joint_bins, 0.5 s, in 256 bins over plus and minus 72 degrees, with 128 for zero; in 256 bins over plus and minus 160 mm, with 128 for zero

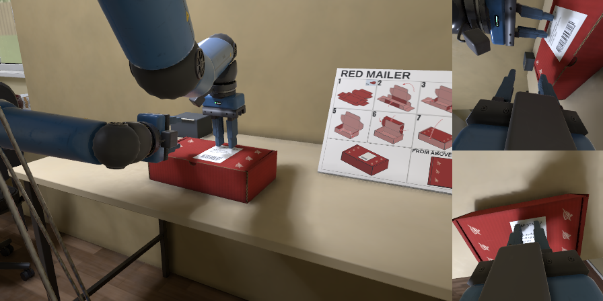R joints -38 32 67 -2 -92 17, 537 131 95, 12 4 -99, 35 -94 0, 26. L joints -53 -19 104 -82 -87 3, 399 157 135, 82 55 -15, -14 -6 -99, 50. Torso joints 705. Base. Camera 20 -483 325, 61 73 -30, 76 -64 0

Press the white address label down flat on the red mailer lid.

128 128 123 130 126 129 72 164 102 173 166 150 84 136 128 128 128 128
